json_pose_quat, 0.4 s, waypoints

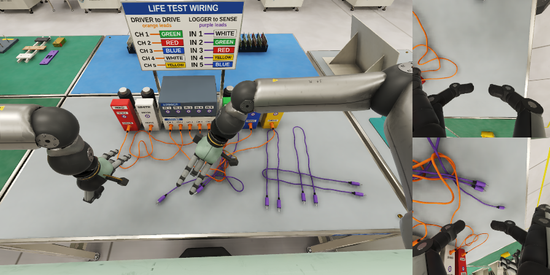R 433 21 121, -9 41 -91, -90 36 26, 44, tips 0 -38 137, 23 99 133, 0 23 131, -23 99 133. L 376 309 134, 17 17 -97, -93 35 -10, 24, tips 0 21 129, 23 -102 129, 0 -20 131, -23 -103 129. Base. Head -2 53. Camera 129 -2 694, 60 -2 -80, -3 -100 0
{"right": {"position": [0.433, 0.021, 0.121], "rotation": [0.075, -0.528, 0.821, 0.203], "gripper": 0.044, "thumb": [0.000, -0.038, 0.137], "index": [0.023, 0.099, 0.133], "middle": [0.000, 0.023, 0.131], "ring": [-0.023, 0.099, 0.133]}, "left": {"position": [0.376, 0.309, 0.134], "rotation": [0.116, -0.572, 0.812, 0.020], "gripper": 0.024, "thumb": [0.000, 0.021, 0.129], "index": [0.023, -0.102, 0.129], "middle": [0.000, -0.020, 0.131], "ring": [-0.023, -0.103, 0.129]}, "base": [0.000, 0.000, 0.000], "head": [-0.033, 0.927]}

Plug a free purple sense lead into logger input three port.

{"right": {"position": [0.410, 0.024, 0.108], "rotation": [0.011, -0.705, 0.691, 0.158], "gripper": 0.026, "thumb": [0.000, -0.025, 0.129], "index": [0.023, 0.102, 0.129], "middle": [0.000, 0.019, 0.130], "ring": [-0.023, 0.102, 0.129]}, "left": {"thumb": [0.000, 0.022, 0.129], "middle": [0.000, -0.021, 0.130], "ring": [-0.023, -0.102, 0.129]}, "head": [-0.030, 0.923]}
